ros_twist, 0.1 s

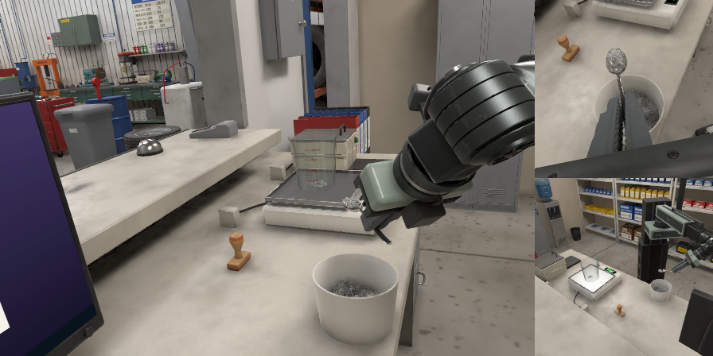R 633 -111 213, -11 -74 -67, -99 15 0, 6. Camera 939 319 450, -32 -90 -30, -93 36 -9

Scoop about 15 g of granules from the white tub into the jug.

twist: {linear: {x: 0.001, y: 0.001, z: 0.098}, angular: {x: 0.00, y: 0.00, z: 0.00}}
gripper: {position: 0.000}
